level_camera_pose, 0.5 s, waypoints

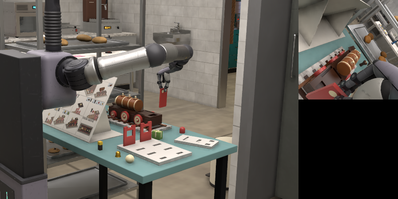R 70 409 2009, -3 100 2, -77 -4 63, 2, tips 13 27 105, 20 42 105, 6 43 105, -9 36 47. Base. Camera 615, 1 22 97, 100 -2 0
R518602752497600502423496563002t500500500i500500500m500500500r500500500 B500500500

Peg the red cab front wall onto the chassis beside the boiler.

R493608778497600503430496571000t501513496i498494498m499495498
